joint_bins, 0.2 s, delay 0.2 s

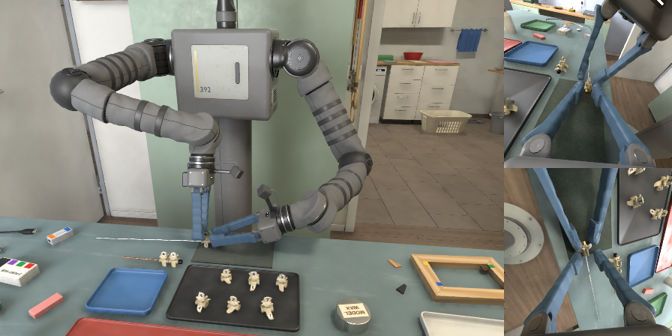R joints 83 11 -108 109 -151 91 -17, 456 44 831, 34 4 -94, 93 11 35, 25. L joints 8 33 -21 100 -102 76 -96, 453 87 824, 11 -93 -34, -99 -12 0, 16. Camera 1097 317 1291, -90 -20 -38, -21 98 0

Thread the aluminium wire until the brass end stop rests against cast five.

136 139 132 139 136 130 123 83 132 142 127 143 116 131 150 82
